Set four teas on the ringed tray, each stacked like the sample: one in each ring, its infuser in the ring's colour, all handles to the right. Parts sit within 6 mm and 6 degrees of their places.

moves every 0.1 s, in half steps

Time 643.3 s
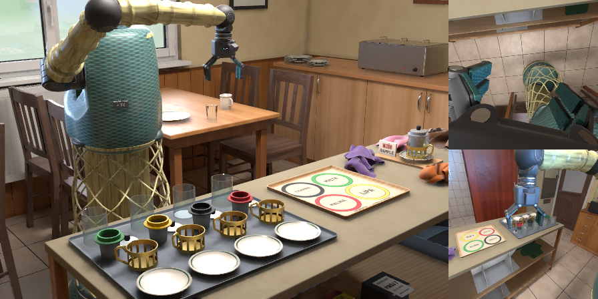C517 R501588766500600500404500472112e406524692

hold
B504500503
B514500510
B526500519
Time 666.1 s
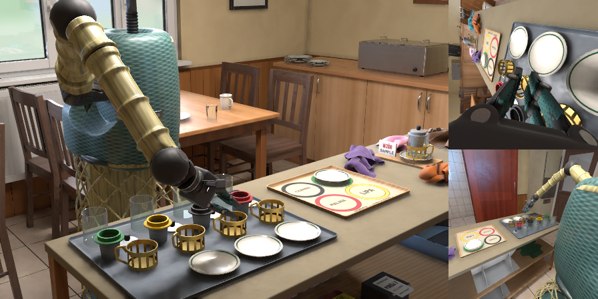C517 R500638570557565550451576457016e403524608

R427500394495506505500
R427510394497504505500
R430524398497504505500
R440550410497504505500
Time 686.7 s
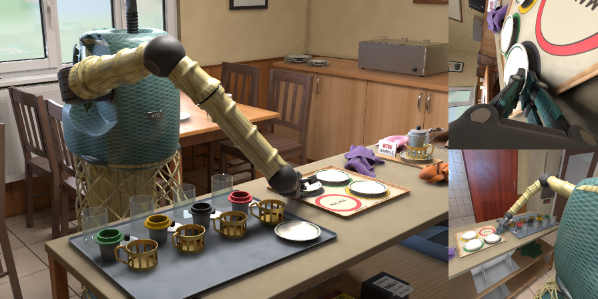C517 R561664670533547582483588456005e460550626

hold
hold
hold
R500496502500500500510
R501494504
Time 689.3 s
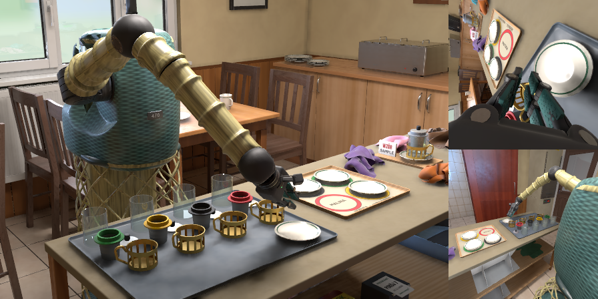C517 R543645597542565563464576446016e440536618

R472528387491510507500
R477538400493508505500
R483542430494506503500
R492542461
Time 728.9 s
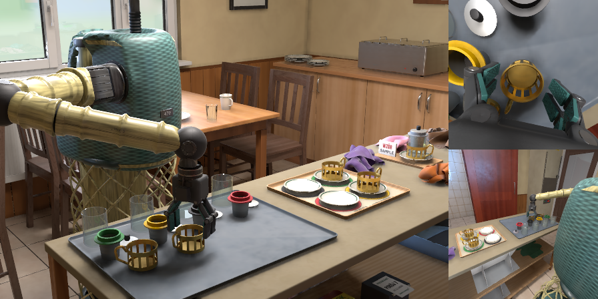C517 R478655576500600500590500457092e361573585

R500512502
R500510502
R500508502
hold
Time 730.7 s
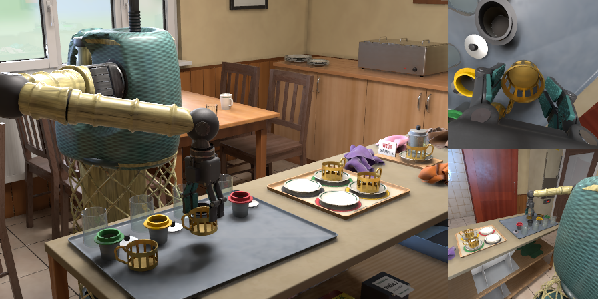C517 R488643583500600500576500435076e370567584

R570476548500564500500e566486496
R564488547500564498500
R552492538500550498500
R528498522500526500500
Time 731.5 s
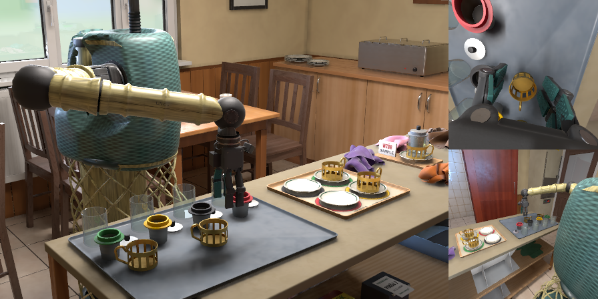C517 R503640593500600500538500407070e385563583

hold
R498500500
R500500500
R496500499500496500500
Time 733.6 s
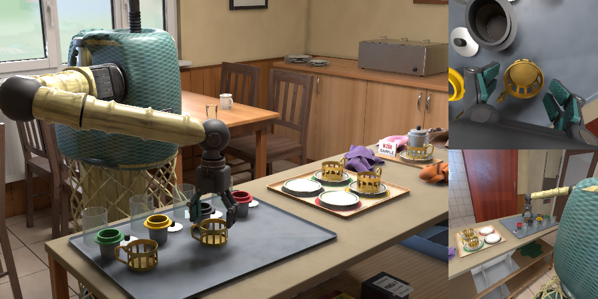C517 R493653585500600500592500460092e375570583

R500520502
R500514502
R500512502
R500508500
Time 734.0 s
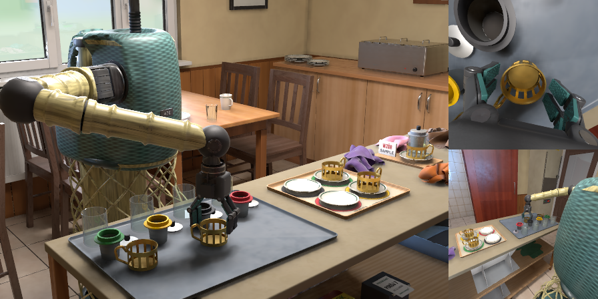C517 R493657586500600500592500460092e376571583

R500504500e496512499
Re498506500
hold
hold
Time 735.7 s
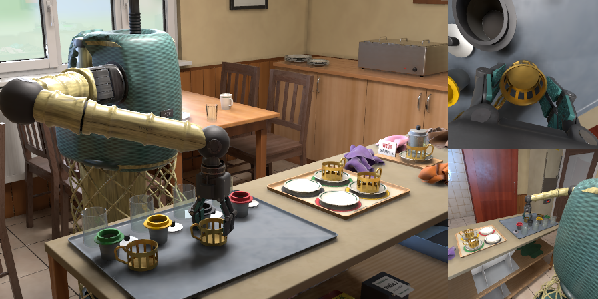C517 R493656585500600500592500460075e376572583

R507452505500502500500
R519434515500508500500e508480501
R546436533500526500500e538476500
R568452548500544500500e567474500
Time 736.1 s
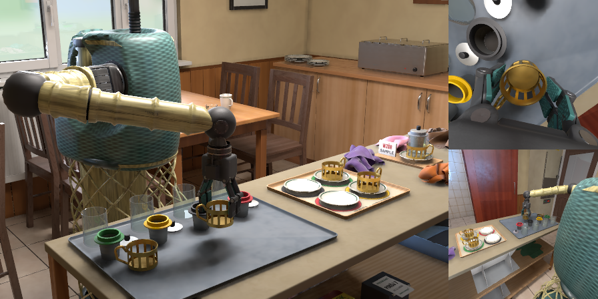C517 R499644590500600500585500448075e379567583

R577470553500556500500e579476502
R573482552500564500500e573482503
R566490548500566500500e572486505
R566494548500566500500e570484507
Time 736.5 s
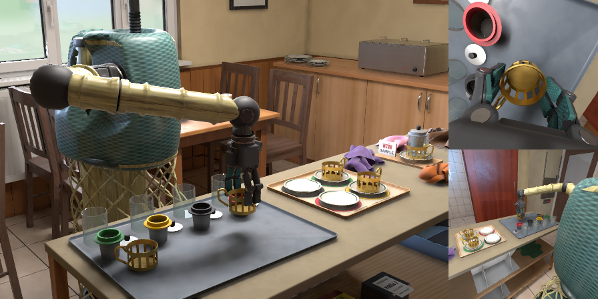C517 R514641601500600500552500415075e395563584

R566498548500566500500e575484511
R568498550500566498500e575488513
R568498550498566498500e575490515
R566500548498568500500e573490517
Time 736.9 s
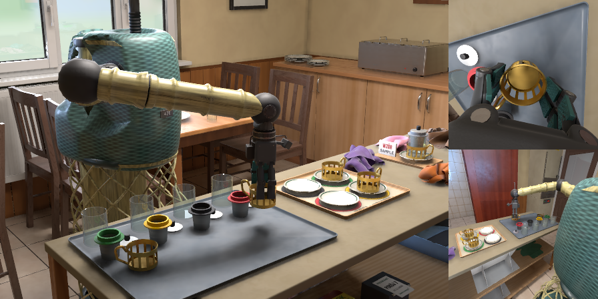C517 R529641611500600500505500400075e412560586

R566500548500566500500e572490519
R566500548500566498500e572492521
R566500550500566498500e573488525
R566500550500566498500e571488528
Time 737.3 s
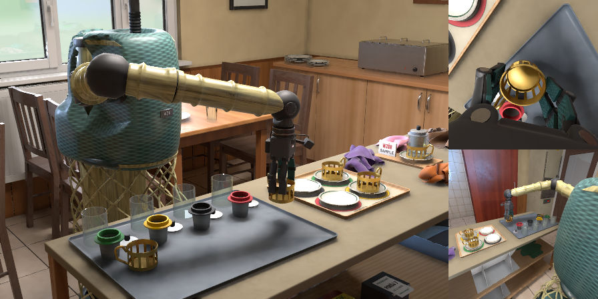C517 R544641622500600500456500410075e428558591

R566498548500566498500e571490529
R566498548500568500500e572490533
R566500548500568500500e572494535
R568500548500566498500e571494538
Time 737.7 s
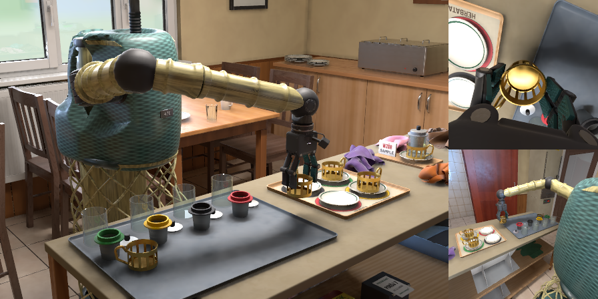C517 R558641632499600500418500443075e444556598

R568500548500566498500e569492540
R566500548498566498500e570492544
R566500548498566498500e568494546
R568502550500566498500e568494550
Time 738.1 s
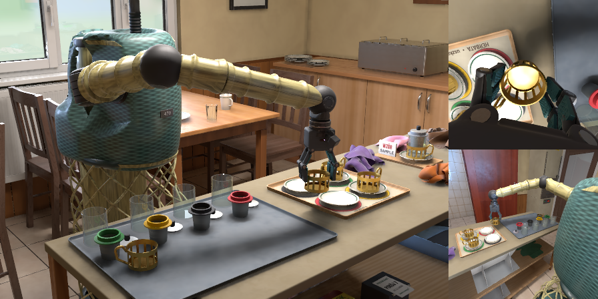C517 R573641642500600500401500490075e460554607

R573504554500564498500e573500555
R575506555500556498500e574508557
R568510548500538498500e563514551
R552512536500520498500
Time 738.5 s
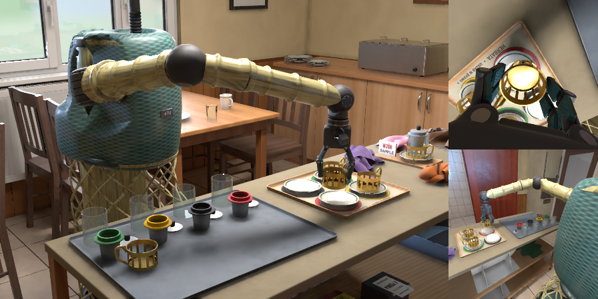C517 R588643653500600500403500525075e475556619

R530512522500508498500
R512510510
R502506502500500500500
R500502500
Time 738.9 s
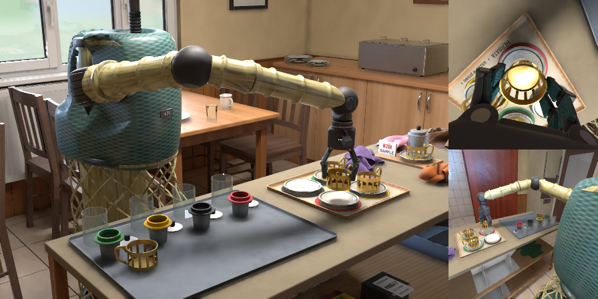C517 R591645655500600500404500527075e479557623

hold
hold
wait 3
R498498500
hold
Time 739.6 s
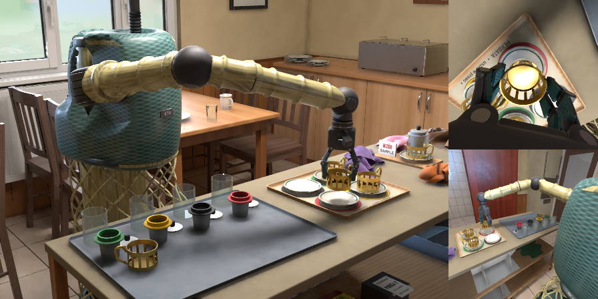C517 R591645655500600500404500527075e479557623

hold
hold
R502512500
R502524500500502500500
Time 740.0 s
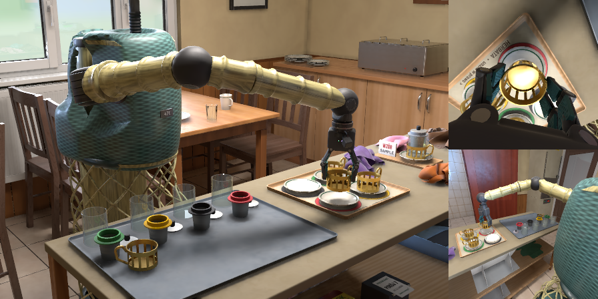C517 R591647655500600500404500527075e479557623

R502530500
R502528500e504522497
R500526500
R500524500
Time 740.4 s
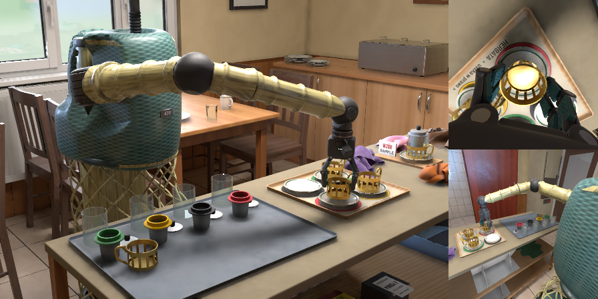C517 R591653654500600500404500528075e480561623

R500518500
R500512502
R500508502
R500506500500500500517
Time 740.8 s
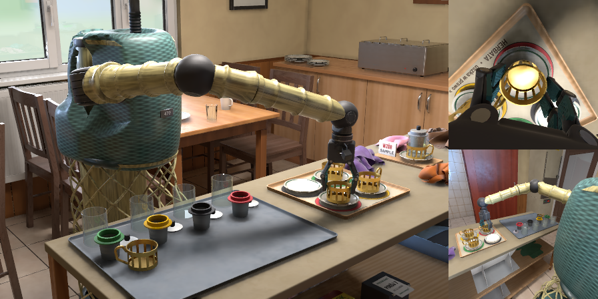C517 R591656655500600500404500528075e481563623

hold
hold
hold
hold
hold
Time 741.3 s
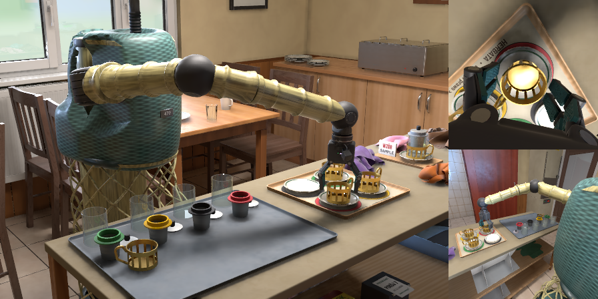C517 R591656654500600500404500528092e481563623

R500490500
R496478499
R484466490e479480485
R468460479500498500500e465478471
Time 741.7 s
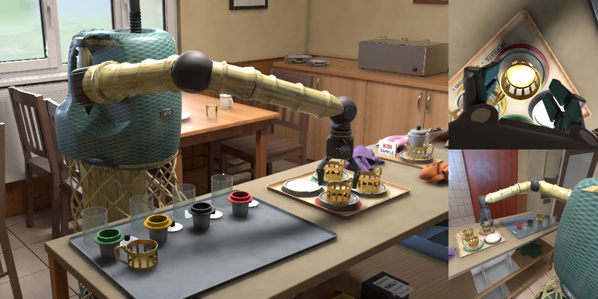C517 R589651653500600500404500528092e479560622

R439466457500490500500e440472451
R414476440500482500500e417470436
R400486428502474500500e404480428
R396492427502466502500e398490429
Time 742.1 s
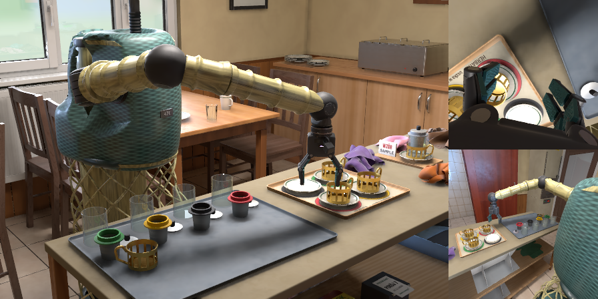C517 R571646640501600500401501512092e462555609

R396498427500460502500e399496435
R395500425500458502500e396500439
R395500425500458502500e392504444
R395502425500458502500e391506450
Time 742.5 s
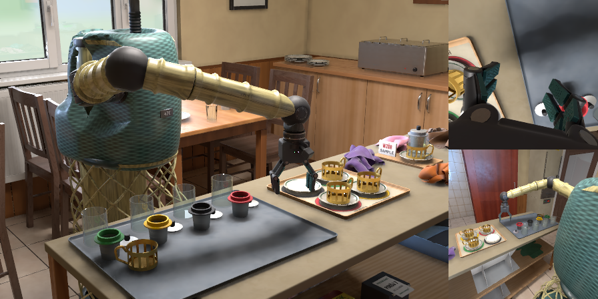C517 R548646624501600500402501481092e439554596

R395502425500458502500e390506456
R395502425500458502500e389506462
R396500427500458502500e390508468
R395500425500458502500e387512473
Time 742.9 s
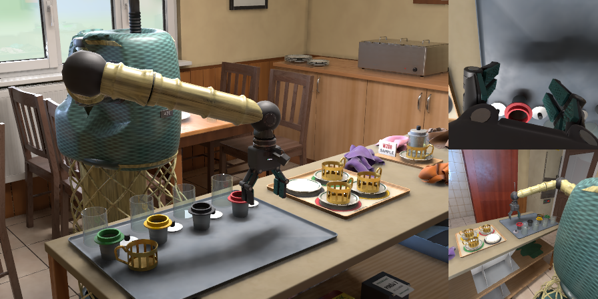C517 R526646608501600500413501452092e414556588

R395502425500458502500e383514478
R395502425500458502500e386516483
R396500427500458502500e387518489
R396500427500460502500e388518495
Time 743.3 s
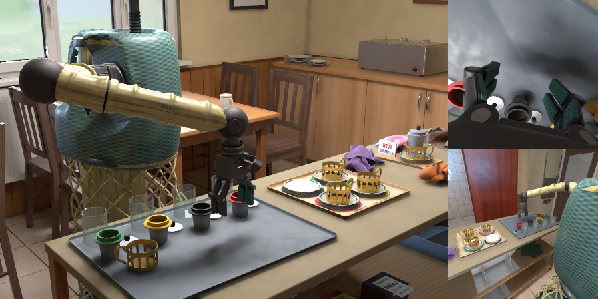C517 R503647592501600500432501427092e389559584

R398500427500460502500e393518500
R398500427498458502500e398518506
R398502427498458502500e398520510
R398500427500460502500e401522513
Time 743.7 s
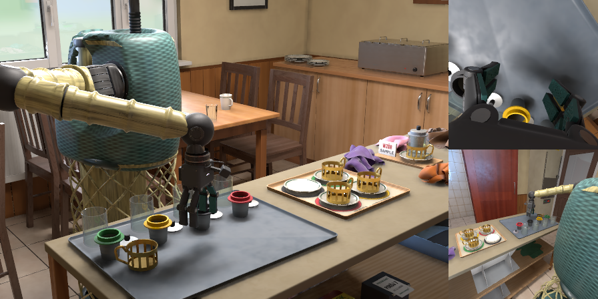C517 R480647576501600500458500409092e366564585

R396500427500460502500e401524517
R398504429500462500500e408528520
R403506432500470500500e418528521
R411506437498480502500e428524521
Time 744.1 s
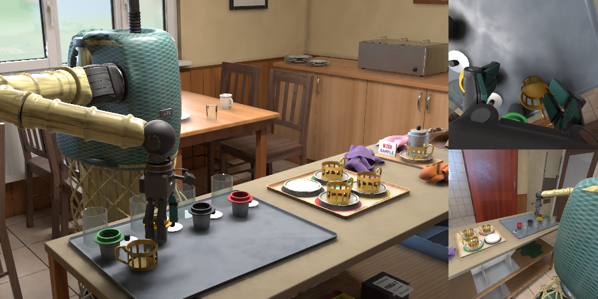C517 R458648561501600501482501402092e345569590

R430510450498488502500
R452512467
R475510482
R489508494
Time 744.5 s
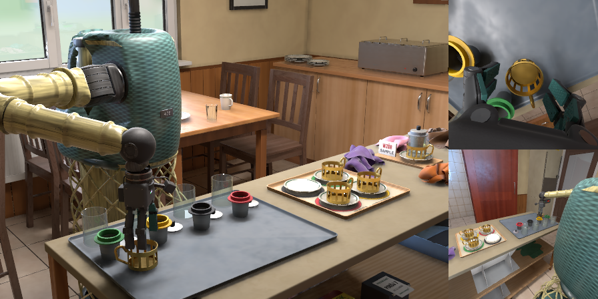C517 R449650555500600500486500401092e337572593

R498504498
R500500500
hold
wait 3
R502498502
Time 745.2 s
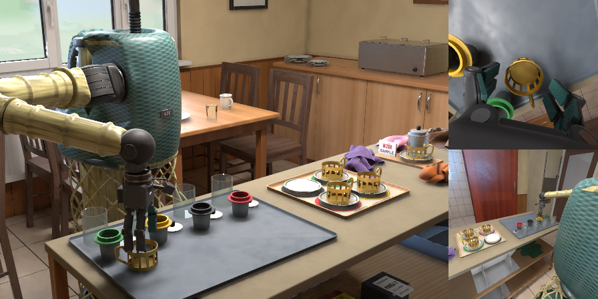C517 R449651554500600500486500401092e337573593

R503498504
hold
hold
hold
R502512500
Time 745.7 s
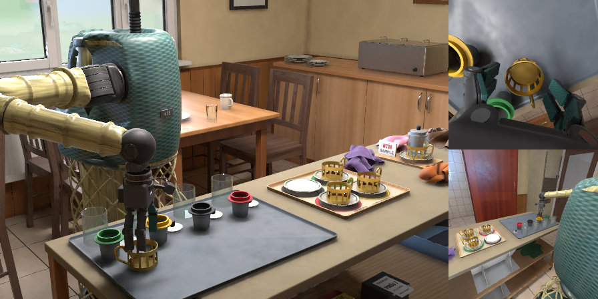C517 R449651555500600500486500401092e337573593

R504524499500498500500
R504526499
R502518500
R500514502
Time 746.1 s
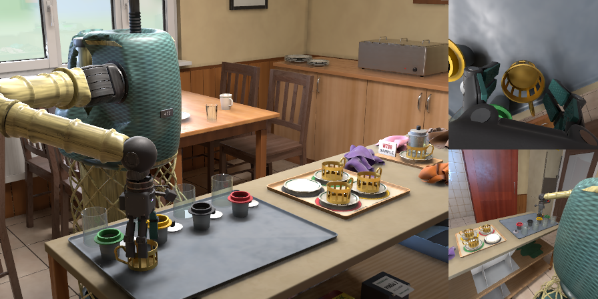C517 R450655554500600500486500401092e338573592

R500512502
R500508502
R500504502
hold
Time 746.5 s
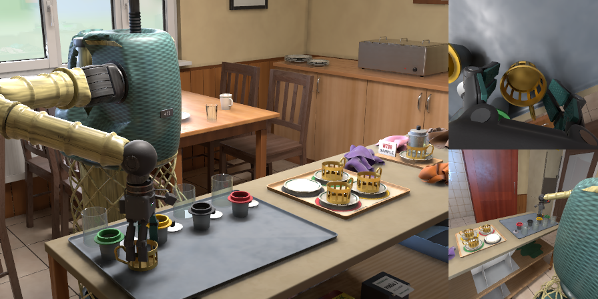C517 R450658554500600500486500401092e338573592

R500498502500500500478
hold
hold
hold
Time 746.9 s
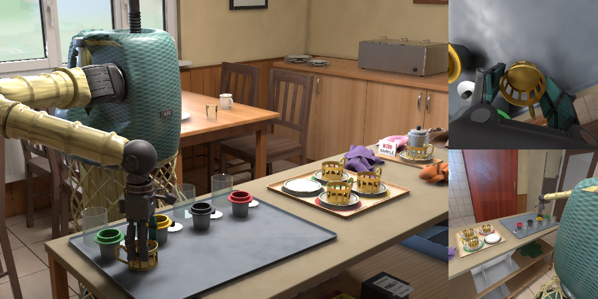C517 R450657554500600500486500401075e338573592

hold
hold
R500490502
R502476502
R507448509500494500500
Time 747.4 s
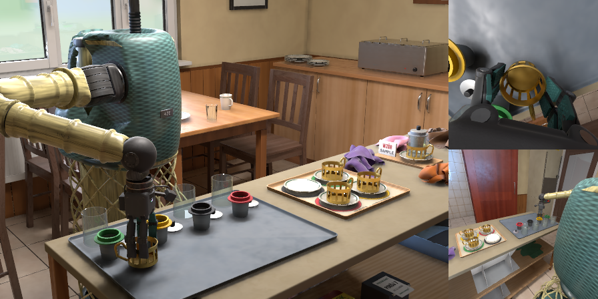C517 R450654554500600500487500401075e338573592

R517426520500488500500
R536414539500472500500e516482496
R556416560500458500500
R568436574500446500500
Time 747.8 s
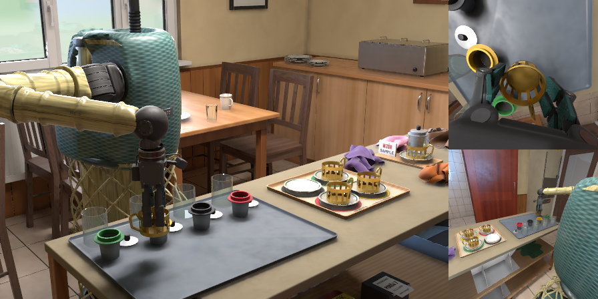C517 R459637564501600500511500401075e340569592

R573458582500438500500
R574478586500434502500e562474484
R576490585502434500500e564482484
R576496585502436500500e571482485
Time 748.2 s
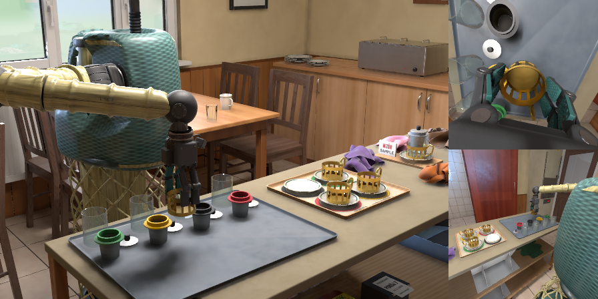C517 R475633582500600500557500418075e353563588

R576498583502436500500e575480486
R576500585500434500500e579482488
R576500587500434498500e579484490
R574500586502436498500e584484493
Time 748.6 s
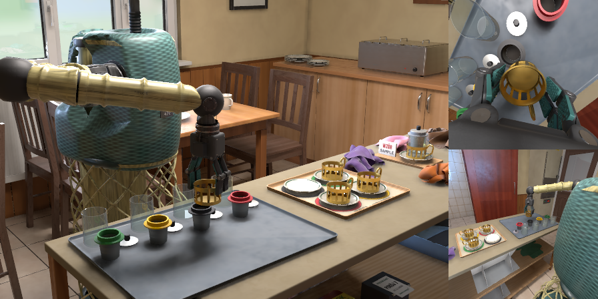C517 R491633600500600499589500454075e371559585

R576500585502436500500e590482496
R576500585502436500500e595488500
R576500585500434500500e595492501
R576500585500434498500e596492505
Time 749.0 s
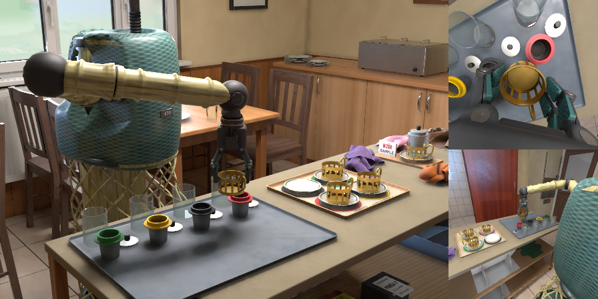C517 R508633618499600499600501502075e391555585

R574500586502436498500e595492510
R574500586502436500500e597496513
R576500585502434500500e602498519
R578500583502436498500e601500523
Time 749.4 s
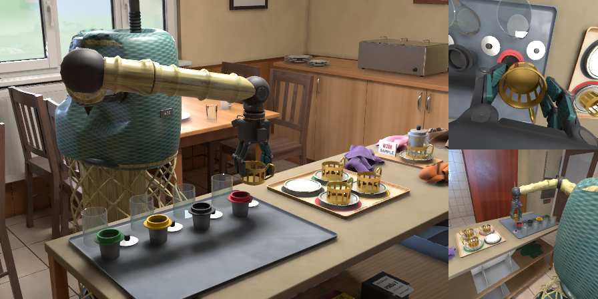C517 R524633637499600500587501549075e413554588

R576500585500436498500e599506525
R574500586500436498500e598506529
R576500583500436498500e596506534
R576502583502436500500e597506540
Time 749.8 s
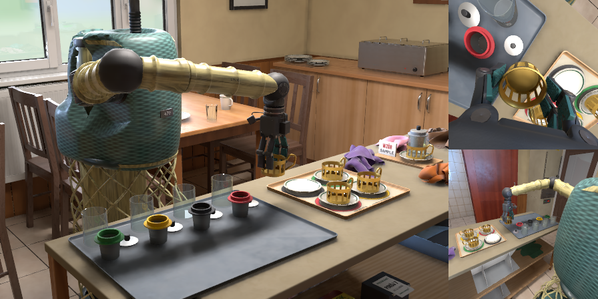C517 R540634655500600500554500584075e435555594

R576502585502434500500e598512544
R578504587500436498500e596514548
R578510587500440498500e597518554
R578522587500450498500e594524556
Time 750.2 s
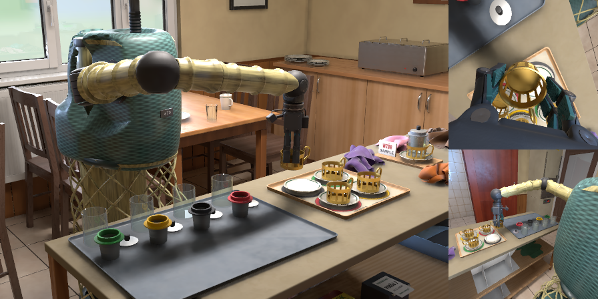C517 R557635674499600500510500599075e457558605

R573532580500464498500e586524558
R551538557500480498500e561524543
R529538532502490498500e534522523
R512530512e515522508
